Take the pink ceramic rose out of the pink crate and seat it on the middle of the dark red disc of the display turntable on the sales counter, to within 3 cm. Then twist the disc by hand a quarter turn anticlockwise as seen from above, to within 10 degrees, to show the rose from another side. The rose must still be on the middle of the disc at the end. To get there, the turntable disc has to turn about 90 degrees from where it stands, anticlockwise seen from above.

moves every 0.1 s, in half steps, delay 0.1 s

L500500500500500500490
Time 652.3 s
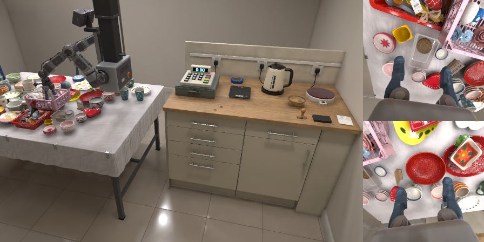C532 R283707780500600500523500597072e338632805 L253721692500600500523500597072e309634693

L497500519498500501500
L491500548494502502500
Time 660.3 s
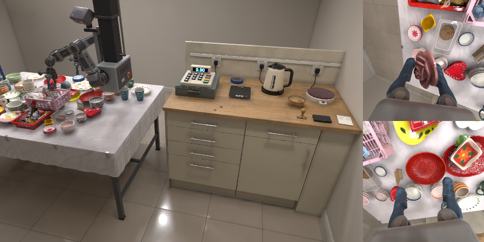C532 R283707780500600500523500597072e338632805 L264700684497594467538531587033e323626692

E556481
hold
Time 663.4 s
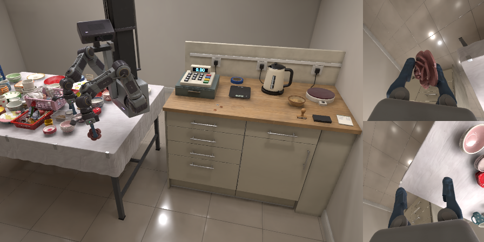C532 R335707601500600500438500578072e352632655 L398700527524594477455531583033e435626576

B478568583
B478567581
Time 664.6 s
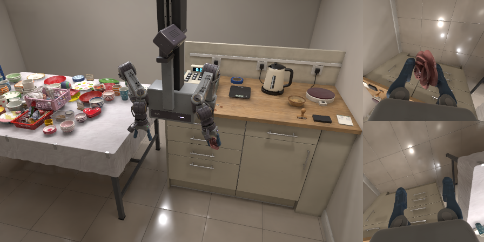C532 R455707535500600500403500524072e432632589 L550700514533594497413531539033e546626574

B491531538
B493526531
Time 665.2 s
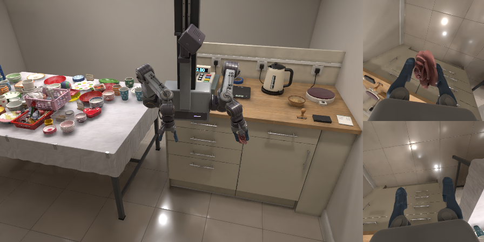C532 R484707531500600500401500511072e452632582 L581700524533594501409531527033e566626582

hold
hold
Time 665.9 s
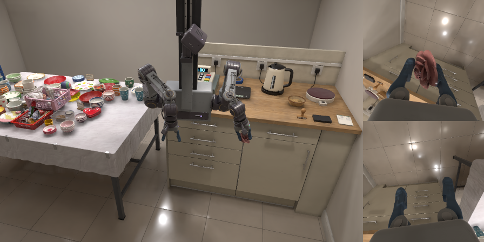C532 R485707531500600500400500510072e453632582 L582700525533594502409531526033e567626582

B504513516
B507520524
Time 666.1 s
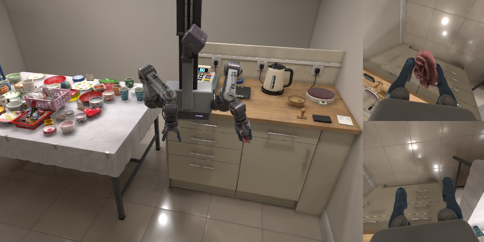C532 R487707530500600500400500508072e456632580 L584700525533594502408531525033e570626582

B510527532
B511533541
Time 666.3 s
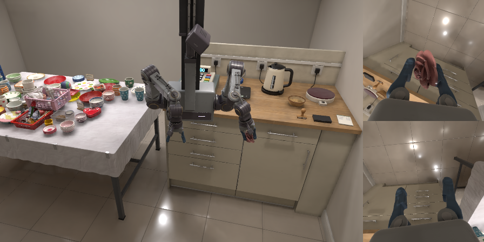C532 R496707527500600500400500504072e463632575 L593700526533594503407531521033e577626583

B513539548
B514544554
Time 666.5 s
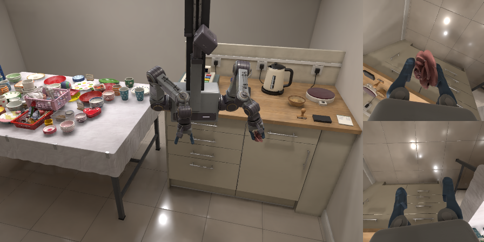C532 R514707522500600500400500496072e475632568 L611700530532594506406531513033e588626584

B516549560
B517554566
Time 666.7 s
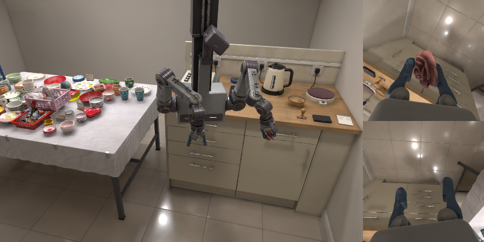C532 R528707519500600500401500489072e490632560 L624700533532594508405531506033e601626587

B518558571
B518561574
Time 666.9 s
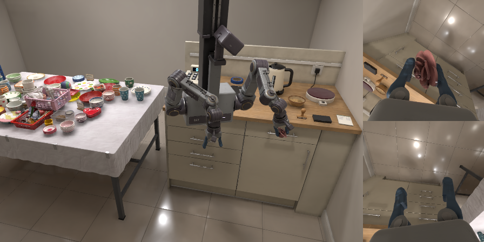C532 R550707516500600500402500479072e509632553 L644700540531594512405531496033e616626592

B519564577
B519566580
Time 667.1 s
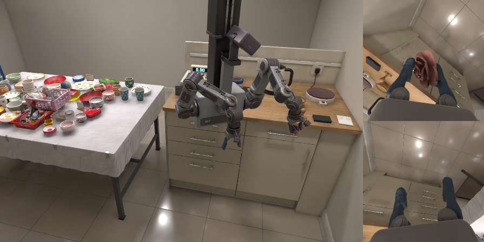C532 R575707516500600500405500467072e530632548 L666700551529594515406531485033e632626599

B519567581
B520567581
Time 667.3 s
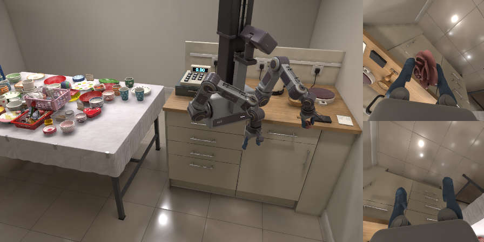C532 R601707519500600500410500456072e553632545 L687700565527594519409531474033e648626608

B520566581
B519565580
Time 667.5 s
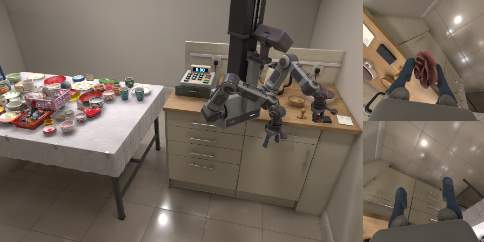C532 R628707525500600500416500445072e576632545 L707700581525594522413531463033e663626620

B519564578
B518561574
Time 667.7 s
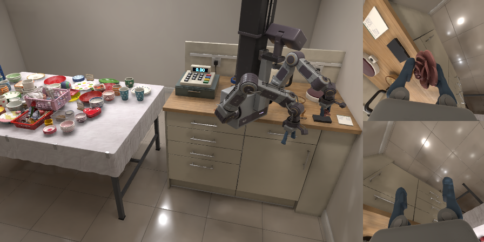C532 R652707534500600500424500435072e598632548 L724700600522594525418531452033e675626632

B517558570
B517554566
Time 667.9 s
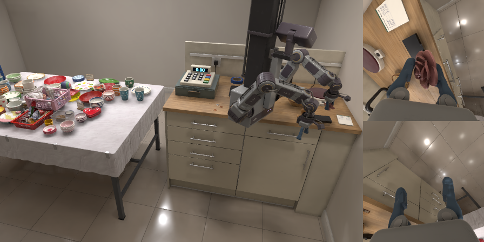C532 R674707546500600500432500427072e618632553 L738700619519594527424531443033e685626645

B516549561
B514544555
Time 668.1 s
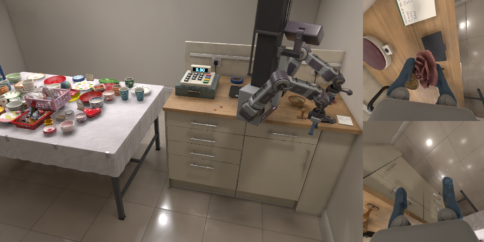C532 R691707558500600500439500421072e635632558 L748700637516594529430531436033e693626657

B513539548
B511533540
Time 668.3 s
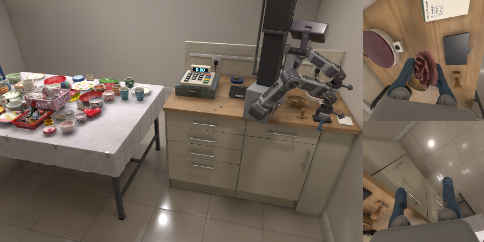C532 R705707569500600500446500416072e648632564 L755700652514594530435531431033e698626667

B509527533
B507520525
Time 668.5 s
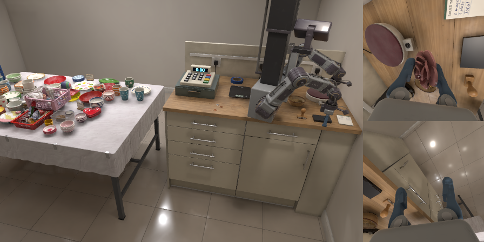C532 R716707579500600500452500412072e656632569 L760700666512594531440531426033e701626674

B505513517
B503506508
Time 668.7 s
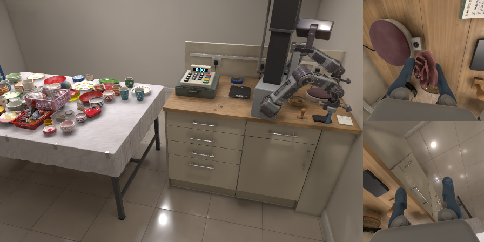C532 R719707583500600500454500411072e661632572 L761700670511594531442531425033e703626678

hold
hold
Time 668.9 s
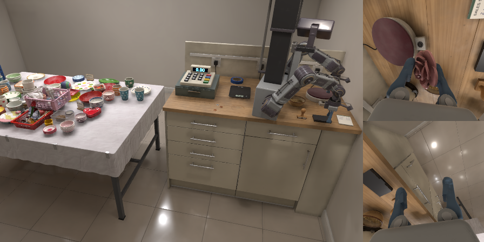C532 R721707584500600500455500411072e661632572 L762700672510594531443531424033e703626679

hold
hold
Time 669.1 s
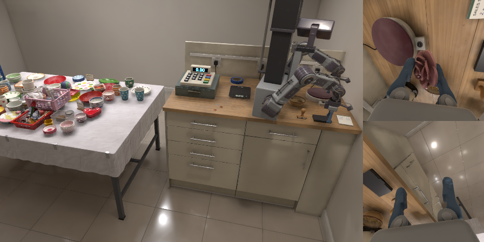C532 R720707583500600500455500411072e661632572 L762700671511594531443531424033e703626678

hold
hold
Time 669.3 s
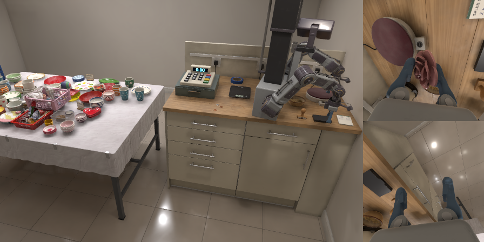C532 R720707583500600500455500411072e661632572 L762700671511594531443531424033e703626678

L508504528500496500500
L517508560500492500500
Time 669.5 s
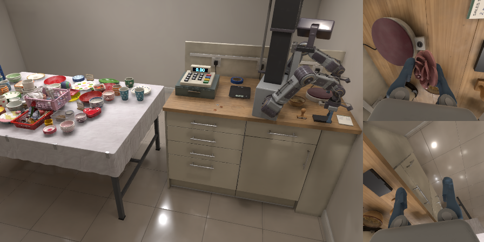C532 R720707583500600500455500411072e661632572 L762700671511594531443531424033e703626679

L527514594499486498500
L533516616499484498500
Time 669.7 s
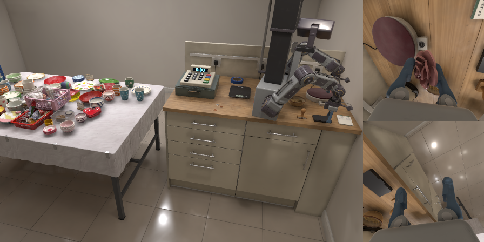C532 R720707583500600500455500411072e661632572 L763701677509595531445531423033e705627681

L534518629499482498500
L534520634501482497500
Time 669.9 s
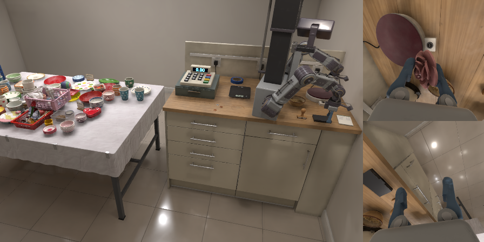C532 R720707583500600500455500411072e661632572 L766703687508595531448531420033e707628685

L534524634501480497500
L533532627502478499500
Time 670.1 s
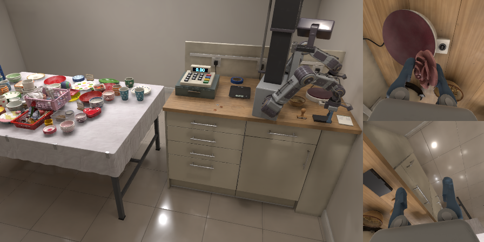C532 R720707583500600500455500411072e661632572 L769704698507595531453530417033e709629689

L529546606
L522562578502490499500
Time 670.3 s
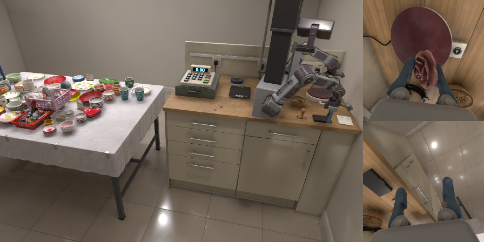C532 R720707583500600500455500411072e661632572 L772707708505595531458530414033e713631692

L512566547
L505564523
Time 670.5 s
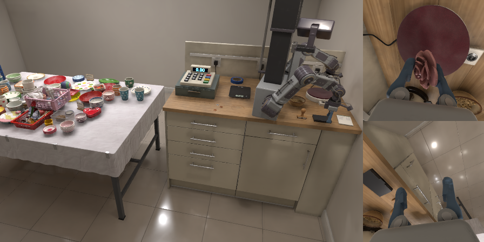C532 R720707583500600500455500411072e661632572 L773712714504595532460531414033e716634695

L502552508
L501540502
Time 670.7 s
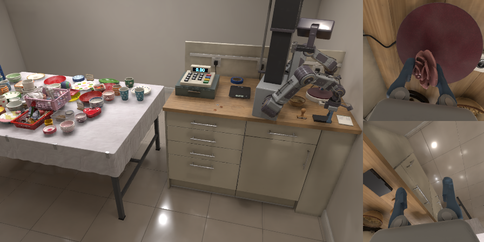C532 R720707583500600500455500411072e661632572 L774717716504595532461531413033e718636696

L500524500
hold
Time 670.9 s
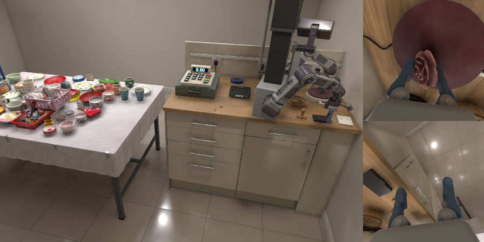C532 R720707583500600500455500411072e661632572 L774721716505595532461531414033e720636697

hold
hold
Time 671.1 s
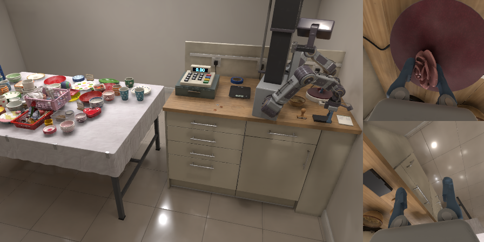C532 R720707583500600500455500411072e661632572 L774721716505595532461531414033e720637697

L500500500500500500516
hold
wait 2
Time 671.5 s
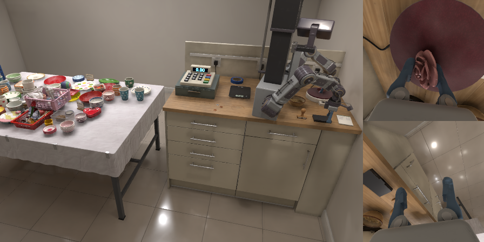C532 R720707583500600500455500411072e661632572 L774721716505595532461531414033e720637697

hold
hold
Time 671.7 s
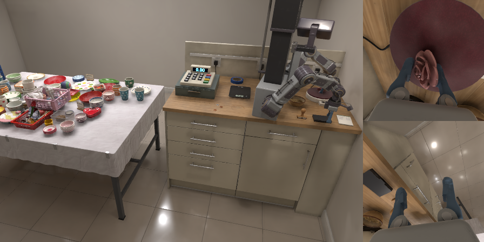C532 R720707583500600500455500411072e661632572 L774721716505595532461531414048e720637697

hold
hold
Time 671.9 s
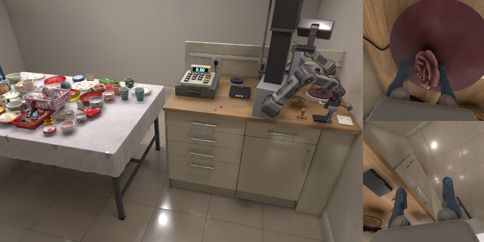C532 R720707583500600500455500411072e661632572 L774721716505595532461531414049e720637697

L501496497
L499474491
L497448480
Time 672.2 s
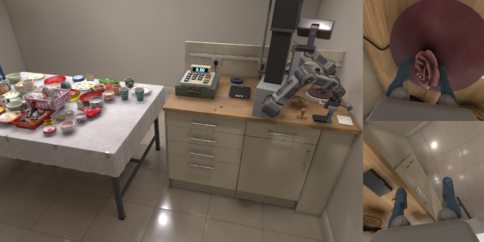C532 R720707583500600500455500411072e661632572 L774720715505595532461531414049e719636696

L491426470498500501500
L486420462496500500460e458472485
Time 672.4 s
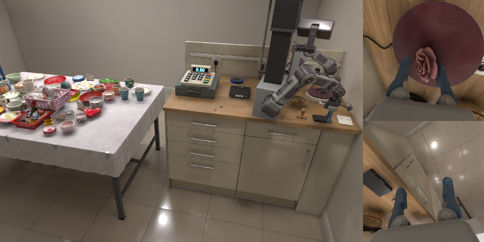C532 R720707583500600500455500411072e661632572 L773715713505595532461531414049e716634694

L476440453483500503460
L469468449470500504460e458482528
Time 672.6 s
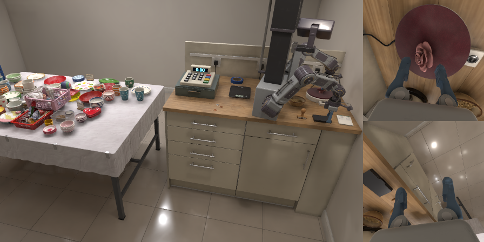C532 R720707583500600500455500411072e661632572 L772709710505596529460529413047e713632694

L462496446459498506460e456480513
L460512445455498506460e460478484
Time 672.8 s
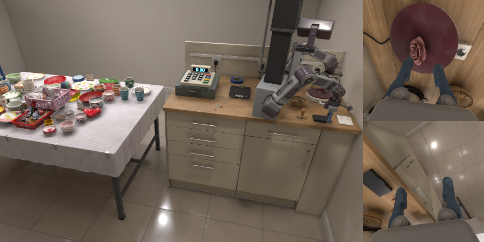C532 R720707583500600500455500411072e661632572 L769708705504598519460519410032e709630696

L461530451462498507500e472484482
L466546462471498506500e492496498
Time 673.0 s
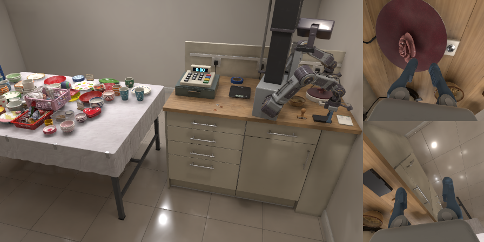C532 R720707583500600500455500411072e661632572 L765710700501600506461506408010e706628694

L477564477e514508515
L488574488e529516517
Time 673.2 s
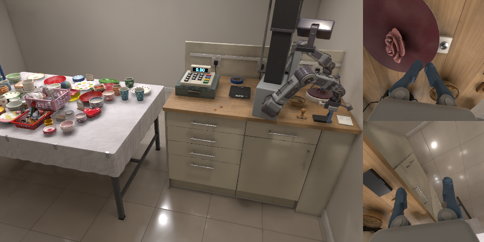C532 R720707583500600500455500411072e661632572 L764714699500600502461502408000e707629695

L494566494
L498552497
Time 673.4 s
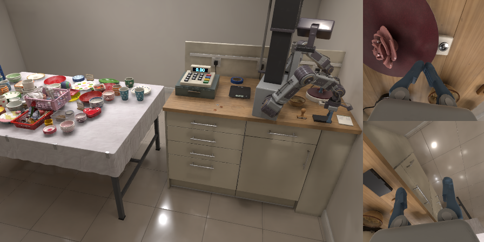C532 R720707583500600500455500411072e661632572 L763720698500600500461500408000e710630696

L499538498
L500530500
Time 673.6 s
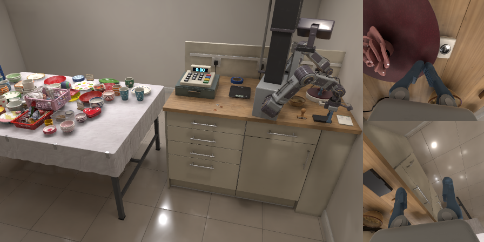C532 R720707583500600500455500411072e661632572 L763725698500600500461500408000e712631696

L500518500
hold
